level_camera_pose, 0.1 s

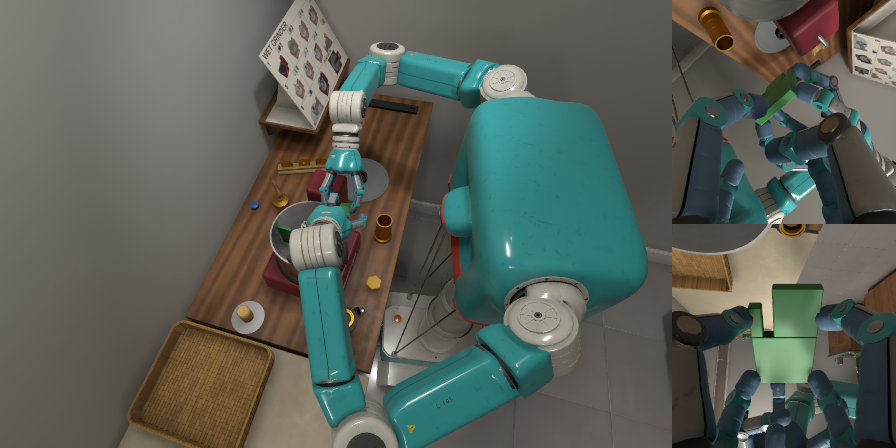R -22 679 464, -9 70 -70, 64 -50 -58, 58, tips 0 -36 123, 37 0 123, 0 35 123, -35 0 123. L -36 637 409, 10 69 72, -99 1 13, 35, tips 0 -7 105, 24 0 123, 0 -56 123, -24 0 123. Base. Camera 1885, -5 85 52, 100 5 0
R494670366491570430564450442058t500500500i500500500m500500500r500500500 L491659352510569572401501513035t500500500i500500500m500500500r500500500 B500500500

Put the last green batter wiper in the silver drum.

R494670366491570430564450442043t500513496i482497495m503485496r515498495 L492663355510565575401500513021t500485484i499500500r501500500
